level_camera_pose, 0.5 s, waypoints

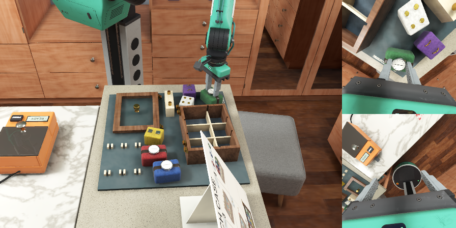R -576 449 924, 0 100 0, -84 0 54, 110. L 163 729 972, 0 100 0, -54 -1 84, 35. Base. Camera 796, 1 66 75, 100 -1 0
R356612481500600500416500554110 L541682493500600500446499584035 B500500500

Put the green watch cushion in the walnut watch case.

L541676492500600500446500584023 B500500499
